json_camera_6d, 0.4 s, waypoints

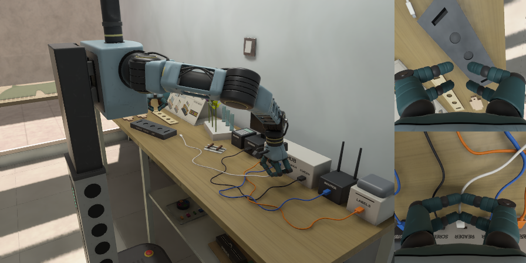R 290 166 1096, 12 93 35, -41 -28 87, 0, tips 19 -5 110, 19 8 110, -19 6 109, -19 -10 109. L -223 -106 1599, 2 93 37, -99 8 -15, 19, tips 19 18 109, 19 -18 109, -19 -18 109, -19 18 109. Base. Camera 602, -2 -93 -37
{"right": {"position": [0.290, 0.166, 1.096], "rotation": [-0.905, 0.245, -0.348, -0.409, -0.279, 0.869], "gripper": 0.000, "thumb": [0.019, -0.005, 0.110], "index": [0.019, 0.008, 0.110], "middle": [-0.019, 0.006, 0.109], "ring": [-0.019, -0.010, 0.109]}, "left": {"position": [-0.223, -0.106, 1.599], "rotation": [0.167, 0.366, -0.915, -0.986, 0.078, -0.149], "gripper": 0.019, "thumb": [0.019, 0.018, 0.109], "index": [0.019, -0.018, 0.109], "middle": [-0.019, -0.018, 0.109], "ring": [-0.019, 0.018, 0.109]}, "base": [0.000, 0.000, 0.000]}

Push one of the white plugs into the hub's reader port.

{"right": {"position": [0.298, 0.177, 1.110], "rotation": [-0.891, 0.265, -0.369, -0.436, -0.273, 0.857], "gripper": 0.000, "thumb": [0.019, -0.001, 0.106], "index": [0.019, 0.001, 0.105], "middle": [-0.019, 0.002, 0.106], "ring": [-0.019, -0.006, 0.107]}, "left": {"position": [-0.223, -0.106, 1.598], "rotation": [0.167, 0.365, -0.916, -0.986, 0.078, -0.149], "gripper": 0.019, "thumb": [0.019, 0.018, 0.109], "index": [0.019, -0.018, 0.109], "middle": [-0.019, -0.018, 0.109], "ring": [-0.019, 0.018, 0.109]}, "base": [0.000, 0.000, 0.000]}
